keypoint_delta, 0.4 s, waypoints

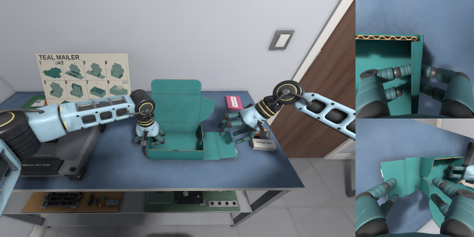R 191 426 345, -56 83 1, -83 -56 1, 67, tips 18 -42 127, 19 41 127, -19 42 127, -19 -42 127. L -113 515 364, 0 100 0, -100 0 1, 3, tips 19 10 106, 19 -8 106, -19 -9 106, -19 10 107. Base. Head 0 45. Camera 1379, 0 71 71, 100 0 0

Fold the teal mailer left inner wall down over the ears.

R552543486454481499480464500i500499499m500500500r500500500 L494500500504500500495500500t500490491i500515487m500515488r500483484 B500500500 E499500
